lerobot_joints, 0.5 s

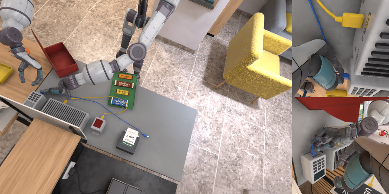R joints 81 56 -78 77 112 -46 -132, 852 -361 1006, 80 7 -60, -35 86 -36, 31, tips 21 32 153, 30 84 154, 6 83 154. L joints 69 -5 -75 42 89 -37 159, 833 -336 845, 53 -84 -13, 34 7 94, 0, tips 16 -45 152, 25 -70 156, 9 -56 79. Torso joints 546. Base. Camera 1127 294 1992, -44 1 -90, -35 92 18
{"right_j1.pos": 81.5, "right_j2.pos": 55.8, "right_j3.pos": -78.3, "right_j4.pos": 77.0, "right_j5.pos": 112.5, "right_j6.pos": -46.4, "right_j7.pos": -132.3, "right_grip.pos": 26, "right_thumb_x.pos": 21.4, "right_thumb_y.pos": 31.8, "right_thumb_z.pos": 152.8, "right_index_x.pos": 30.2, "right_index_y.pos": 83.9, "right_index_z.pos": 154.4, "right_middle_x.pos": 6.1, "right_middle_y.pos": 83.5, "right_middle_z.pos": 154.4, "left_j1.pos": 69.0, "left_j2.pos": -4.9, "left_j3.pos": -74.8, "left_j4.pos": 42.0, "left_j5.pos": 89.0, "left_j6.pos": -36.8, "left_j7.pos": 158.8, "left_grip.pos": 0, "left_thumb_x.pos": 16.4, "left_thumb_y.pos": -45.2, "left_thumb_z.pos": 151.9, "left_index_x.pos": 25.3, "left_index_y.pos": -69.7, "left_index_z.pos": 155.8, "left_middle_x.pos": 9.1, "left_middle_y.pos": -55.6, "left_middle_z.pos": 78.7, "t1.pos": 546.5, "forward.pos": 0.0, "left.pos": 0.0, "turn_left.pos": 0.0}

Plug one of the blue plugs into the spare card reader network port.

{"right_j1.pos": 81.4, "right_j2.pos": 55.7, "right_j3.pos": -78.3, "right_j4.pos": 77.0, "right_j5.pos": 112.5, "right_j6.pos": -46.4, "right_j7.pos": -132.3, "right_grip.pos": 26, "right_thumb_x.pos": 21.6, "right_thumb_y.pos": 31.7, "right_thumb_z.pos": 152.6, "right_index_x.pos": 30.2, "right_index_y.pos": 83.9, "right_index_z.pos": 154.4, "right_middle_x.pos": 6.1, "right_middle_y.pos": 83.5, "right_middle_z.pos": 154.3, "left_j1.pos": 69.0, "left_j2.pos": -4.5, "left_j3.pos": -75.5, "left_j4.pos": 42.8, "left_j5.pos": 89.1, "left_j6.pos": -36.5, "left_j7.pos": 159.2, "left_grip.pos": 0, "left_thumb_x.pos": 16.1, "left_thumb_y.pos": -43.7, "left_thumb_z.pos": 151.3, "left_index_x.pos": 24.4, "left_index_y.pos": -72.0, "left_index_z.pos": 155.9, "left_middle_x.pos": 9.1, "left_middle_y.pos": -55.6, "left_middle_z.pos": 78.6, "t1.pos": 546.8, "forward.pos": -0.3, "left.pos": 0.2, "turn_left.pos": 0.0}
